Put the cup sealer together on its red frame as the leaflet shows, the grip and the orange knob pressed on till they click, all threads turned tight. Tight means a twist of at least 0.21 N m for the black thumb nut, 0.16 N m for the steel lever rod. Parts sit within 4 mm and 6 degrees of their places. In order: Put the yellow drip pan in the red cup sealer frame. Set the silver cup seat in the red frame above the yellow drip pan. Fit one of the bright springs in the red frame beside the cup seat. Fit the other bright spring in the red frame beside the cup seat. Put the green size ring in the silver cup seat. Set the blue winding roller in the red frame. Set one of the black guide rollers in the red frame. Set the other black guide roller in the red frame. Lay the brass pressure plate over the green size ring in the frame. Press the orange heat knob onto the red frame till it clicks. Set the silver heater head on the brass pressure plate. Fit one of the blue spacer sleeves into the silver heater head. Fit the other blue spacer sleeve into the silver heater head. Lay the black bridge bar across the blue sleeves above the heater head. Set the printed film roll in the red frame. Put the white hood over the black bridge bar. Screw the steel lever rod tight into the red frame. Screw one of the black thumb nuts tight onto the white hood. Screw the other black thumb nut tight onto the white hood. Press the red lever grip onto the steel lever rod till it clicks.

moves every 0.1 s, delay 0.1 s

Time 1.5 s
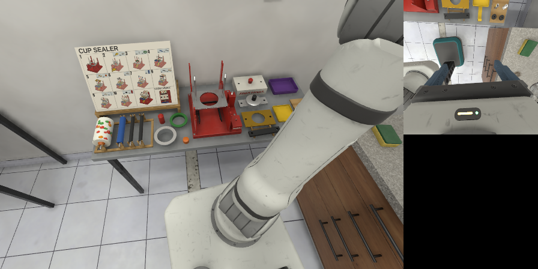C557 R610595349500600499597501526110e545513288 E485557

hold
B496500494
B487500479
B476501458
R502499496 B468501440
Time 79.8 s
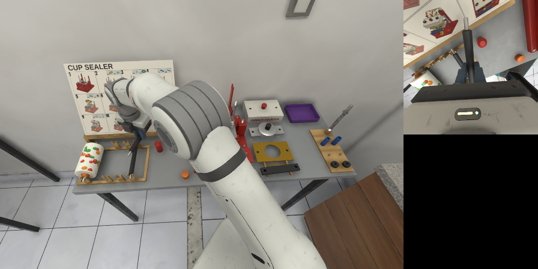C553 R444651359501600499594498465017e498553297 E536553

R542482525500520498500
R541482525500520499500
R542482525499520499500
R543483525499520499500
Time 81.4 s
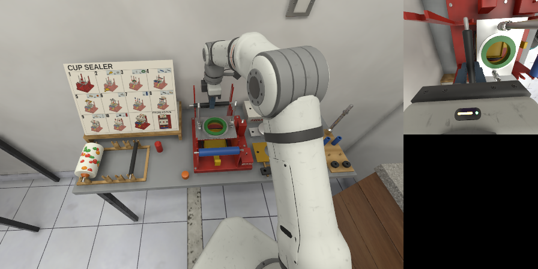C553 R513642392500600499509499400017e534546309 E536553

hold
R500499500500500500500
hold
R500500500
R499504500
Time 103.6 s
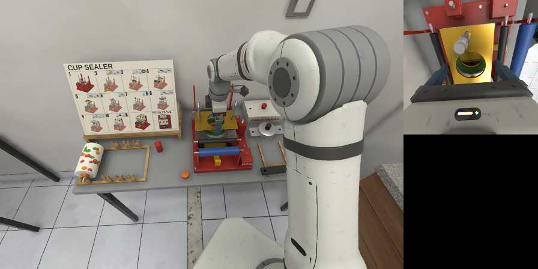C553 R516642372500600500507500400110e537533296 E536553

R491484478501504501460
R485492466502506502460
R478499458503507502460
R473502454503507502460
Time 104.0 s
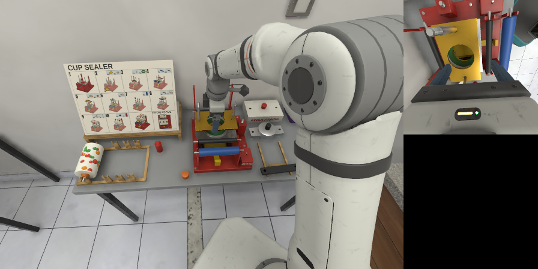C553 R513635364499600502502502400090e537527287 E536553

R466506457502505502467
R459511463501504502500
R459519469
R463527472498502501500
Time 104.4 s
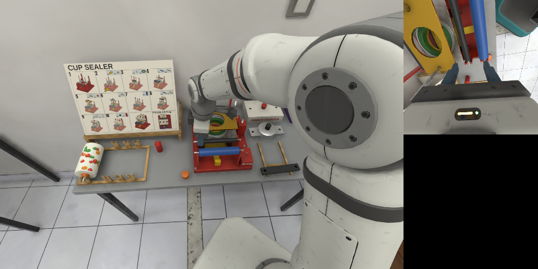C553 R501637348497600506494506400059e534522276 E536553

R473538476497504500500
R482546479497505499500
R489551482497506498500
R494550485497506498500
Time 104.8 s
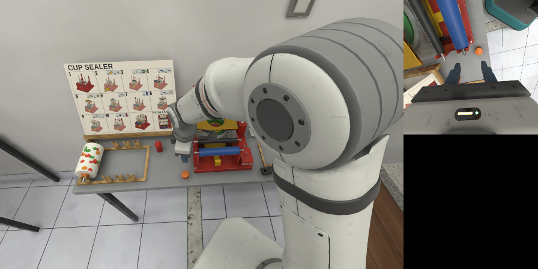C553 R488650337497600504489504401048e525526280 E536553

R497540489497505499500
R499526492498503499500
R499512496
R499503499500501500500
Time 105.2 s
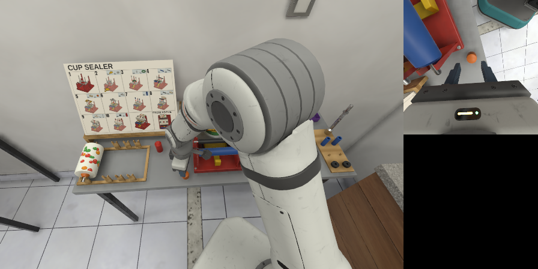C553 R486669330500600500482500402048e517534287 E536553

hold
hold
hold
R500508499
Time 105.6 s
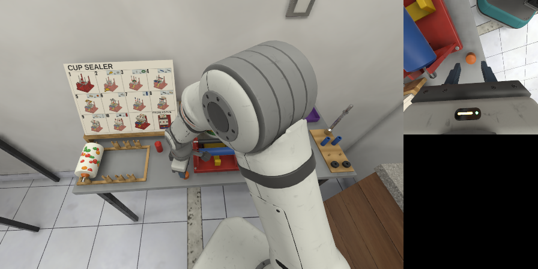C553 R485670330500600500481500402048e516534288 E536553

R501518499
R501526500
R500528500
R500521500
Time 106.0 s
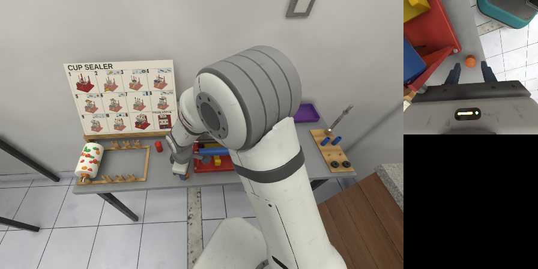C553 R486676330500600500481500402048e514538291 E536553

R500513500
R500505500
hold
hold
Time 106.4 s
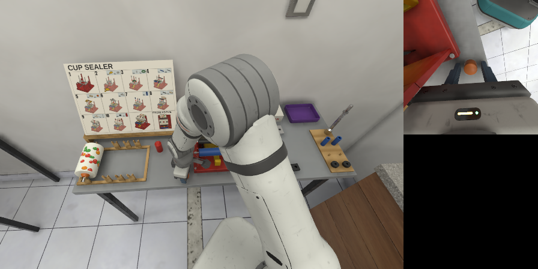C553 R486683330500600500481500402048e512542295 E536553

R500500500500500500470
hold
hold
hold
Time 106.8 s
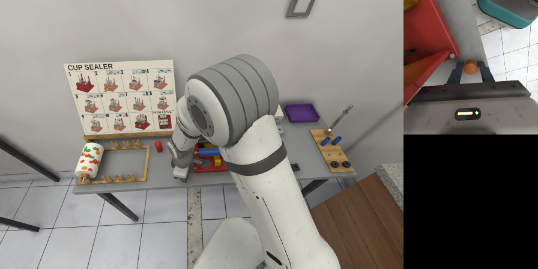C553 R485683330500600500481500402037e511542295 E536553

hold
hold
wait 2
R500492500
R499482499500499499500
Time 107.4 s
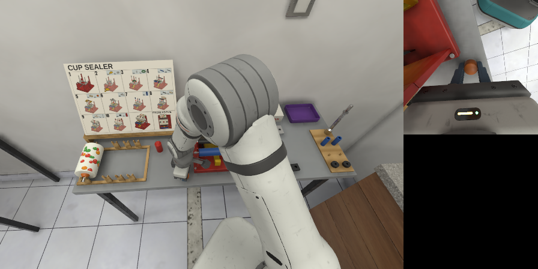C553 R485683330500600500481500402030e511542295 E536553

R497470497500498497500
R496463494500496495500
R502465491501496495500
R511472488501496497500
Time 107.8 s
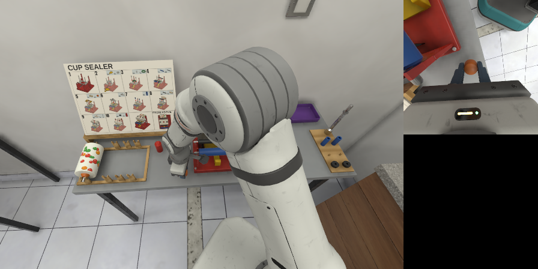C553 R484672329504600500484501401030e514535288 E536553

R525476486500497499500
R537475486500498501500
R545475489500498502500
R548475493501497502500
